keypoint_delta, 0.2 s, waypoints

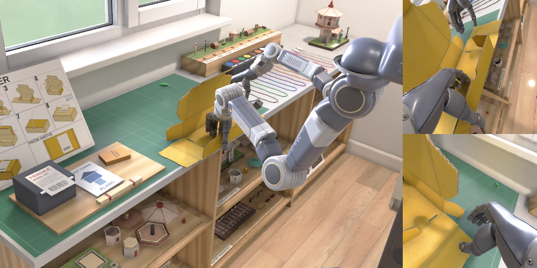R 180 773 1601, -12 94 -32, -94 0 34, 53, tips 15 13 125, 21 81 126, 4 81 126, -13 81 122, -28 84 109. L 118 794 1339, 0 100 -5, 15 -5 -99, 91, tips 15 8 124, 21 -96 125, 4 -102 124, -12 -90 122, -27 -91 108. Base. Camera 1572, 3 50 86, 100 -6 0

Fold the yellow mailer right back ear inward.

R470505490504500500496500504t500500500i500500500m500500500r500500500l500500500 L500512501502496503507504473t500499501i500503501m500504502r500500500l500499500 B500500500
